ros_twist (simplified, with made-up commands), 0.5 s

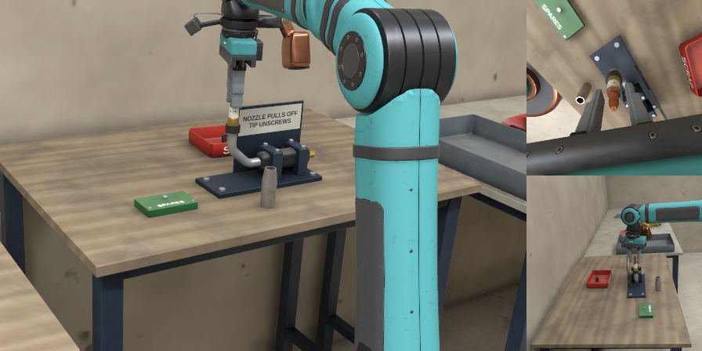R 724 -187 1021, 0 0 -100, 92 -39 0, 30. Camera -413 630 1392, 73 -58 -35, -60 -80 7

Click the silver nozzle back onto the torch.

twist: {linear: {x: -0.012, y: 0.000, z: 0.103}, angular: {x: -0.02, y: -0.07, z: 0.14}}
gripper: {position: 0.057}
